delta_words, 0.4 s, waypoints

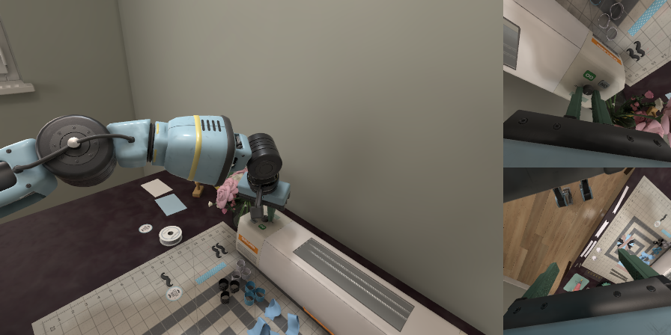R -226 145 -26, 0 100 0, 3 0 100, 110. L 63 441 546, 14 95 30, -91 0 41, 18. Camera 1333, 3 49 87, 100 -6 0

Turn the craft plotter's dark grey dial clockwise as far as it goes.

R right 0 L near 1 cw 14 close 18
